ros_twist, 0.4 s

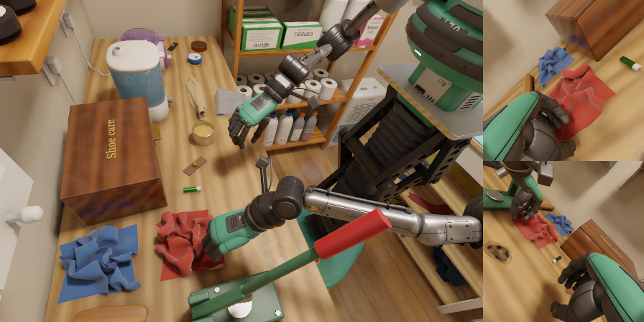R 456 -72 120, 13 4 -99, 93 34 14, 30, tips 15 25 125, 21 69 125, 4 69 125, -12 70 121, -28 72 109. L 573 164 57, -3 0 -100, -100 9 3, 27, tips 15 -26 124, 21 -68 125, 4 -68 125, -12 -69 122, -27 -71 109. Base. Camera 647 362 614, -24 -58 -78, -96 27 10

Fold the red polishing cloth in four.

right_twist: {linear: {x: -0.017, y: 0.023, z: -0.014}, angular: {x: -0.01, y: 0.06, z: 0.00}}
right_gripper: {position: 0.030}
right_thumb: {thumb_x: 0.000, thumb_y: 0.000, thumb_z: 0.000}
right_index: {index_x: 0.000, index_y: 0.000, index_z: 0.000}
right_middle: {middle_x: 0.000, middle_y: 0.000, middle_z: 0.000}
right_ring: {ring_x: 0.000, ring_y: 0.000, ring_z: 0.000}
right_little: {little_x: 0.000, little_y: 0.000, little_z: 0.000}
left_twist: {linear: {x: 0.018, y: 0.000, z: -0.082}, angular: {x: -0.01, y: 0.02, z: 0.00}}
left_gripper: {position: 0.027}
left_thumb: {thumb_x: 0.000, thumb_y: 0.000, thumb_z: 0.000}
left_index: {index_x: 0.000, index_y: 0.000, index_z: 0.000}
left_middle: {middle_x: 0.000, middle_y: 0.000, middle_z: 0.000}
left_ring: {ring_x: 0.000, ring_y: 0.000, ring_z: 0.000}
left_little: {little_x: 0.000, little_y: 0.000, little_z: 0.000}
cmd_vel: {linear: {x: 0.000, y: 0.000}, angular: {z: 0.000}}
